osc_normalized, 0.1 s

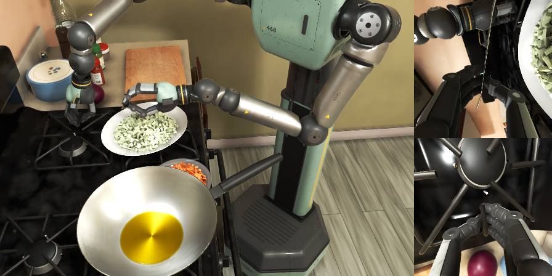R 664 -451 39, 18 -17 -97, 71 -66 25, 0, tips 0 -4 142, 23 4 145, 0 7 147, -23 3 144. L 599 -227 185, 78 -62 -6, 14 27 -95, 0, tips 0 8 144, 23 -6 146, 0 -6 146, -23 -7 146. Camera 1086 569 840, -54 -52 -66, -69 72 -1

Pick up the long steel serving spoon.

[-0.001, -0.002, -0.008, 0.003, -0.005, -0.002, 1.00, 0.000, 0.000, 0.000, 0.000, 0.000, 0.000, 0.000, 0.000, 0.000, 0.000, 0.000, 0.000, 0.000, 0.000, 0.000, 0.000, 0.000, 0.000, 1.00, 0.000, 0.000, 0.000, 0.000, 0.000, 0.000, 0.000, 0.000, 0.000, 0.000, 0.000, 0.000]
